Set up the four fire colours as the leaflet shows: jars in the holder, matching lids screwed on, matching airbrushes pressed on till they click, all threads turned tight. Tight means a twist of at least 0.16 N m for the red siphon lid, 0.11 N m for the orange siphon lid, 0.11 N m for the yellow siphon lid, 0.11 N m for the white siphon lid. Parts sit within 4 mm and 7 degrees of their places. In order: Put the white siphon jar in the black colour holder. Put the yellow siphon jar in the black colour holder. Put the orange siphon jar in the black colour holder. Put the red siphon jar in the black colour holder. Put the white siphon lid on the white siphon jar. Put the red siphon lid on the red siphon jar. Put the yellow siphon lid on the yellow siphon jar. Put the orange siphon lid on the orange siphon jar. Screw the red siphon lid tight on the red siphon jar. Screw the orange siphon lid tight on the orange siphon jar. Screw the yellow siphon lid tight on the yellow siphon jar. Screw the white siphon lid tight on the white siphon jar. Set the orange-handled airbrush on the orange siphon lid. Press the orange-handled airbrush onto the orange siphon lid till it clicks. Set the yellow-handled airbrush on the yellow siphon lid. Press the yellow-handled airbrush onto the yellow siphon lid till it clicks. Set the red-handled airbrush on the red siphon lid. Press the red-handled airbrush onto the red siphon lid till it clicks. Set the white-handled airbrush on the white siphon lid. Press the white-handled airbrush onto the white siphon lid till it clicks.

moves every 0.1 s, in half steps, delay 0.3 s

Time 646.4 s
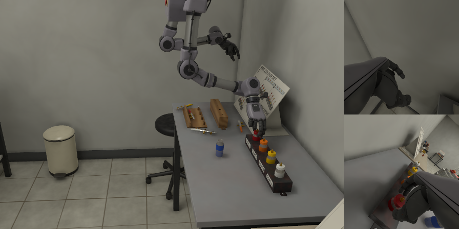C525 R610686607499600500539501408044t515517624i523576625m505576625r489540566l473538559e521618634 L607645787539588474444500417028t515483625i523424626m505457574r489460566l473462559e496616757

R500498500502400496500
R498500499501400498500
R501498498503404499500
R501498498503406499500
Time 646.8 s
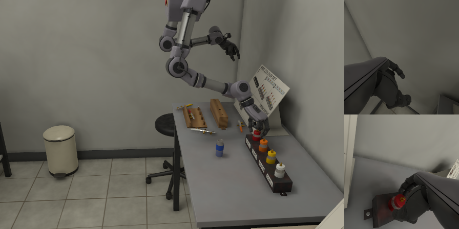C525 R609686607499600499590501457044t515517624i523576625m505576625r489540566l473538559e510612621 L607645787539588474444500417028t515483625i523424626m505457574r489460566l473462559e496616757

R501498498503406499500
R501498498503406499500
R503498499502406501500
R503496499502414501500
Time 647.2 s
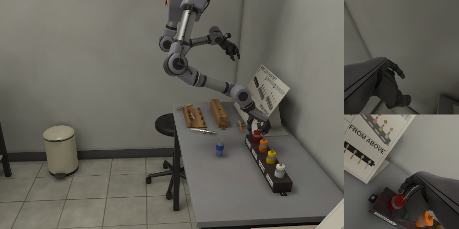C525 R609687607499600499597501524044t515517624i523576625m505576625r489540566l473538559e513605604 L607645787539588474444500417028t515483625i523424626m505457574r489460566l473462559e496616757

R502496501504428500500
R502496501504448500500
R502498501504472502500
hold
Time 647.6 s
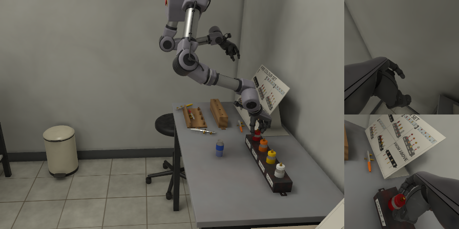C525 R609686606501600499566501575044t515517624i523576625m505576625r489540566l473538559e524600593 L607645787539588474444500417028t515483625i523424626m505457574r489460566l473462559e496616757

hold
Rt500503500i500498500m500497500
Rt500505500i500495500m500495500
Rm500495500
